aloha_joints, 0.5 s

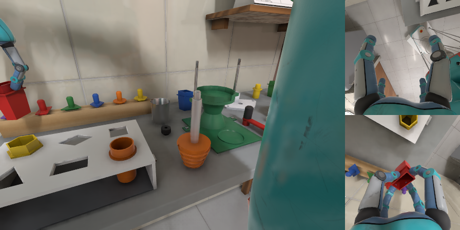R joints 90 32 -72 57 91 -91 5, 592 -151 160, 0 1 -100, 79 61 1, 20, tips 0 -16 122, 28 0 123, 0 17 123, -27 0 123. L joints 98 50 -55 104 -70 108 -9, 395 139 329, 0 0 -100, 0 -100 0, 126, tips 0 73 123, 73 0 123, 0 -73 123, -73 0 123. Torso joints 398. Base. Head -56 25. Camera 129 -76 242, 50 -75 -43, -83 -56 0
[1.714, 0.874, -0.961, 1.819, -1.216, 1.888, -0.165, 1.00, 0.000, 0.073, 0.123, 0.073, 0.000, 0.123, 0.000, -0.073, 0.123, -0.073, 0.000, 0.123, 1.564, 0.563, -1.249, 0.995, 1.592, -1.595, 0.086, 0.16, 0.000, -0.016, 0.122, 0.028, 0.000, 0.123, 0.000, 0.017, 0.123, -0.027, 0.000, 0.123, 0.398, 0.000, 0.000, 0.000, -0.980, 0.440]

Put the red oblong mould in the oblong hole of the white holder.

[1.714, 0.874, -0.961, 1.819, -1.216, 1.888, -0.165, 1.00, 0.000, 0.073, 0.123, 0.073, 0.000, 0.123, 0.000, -0.073, 0.123, -0.073, 0.000, 0.123, 1.543, 0.667, -1.228, 1.262, 1.597, -1.615, 0.490, 0.04, 0.000, -0.009, 0.119, 0.016, 0.000, 0.119, 0.000, 0.004, 0.117, -0.015, 0.000, 0.119, 0.398, 0.000, 0.000, 0.000, -0.979, 0.440]
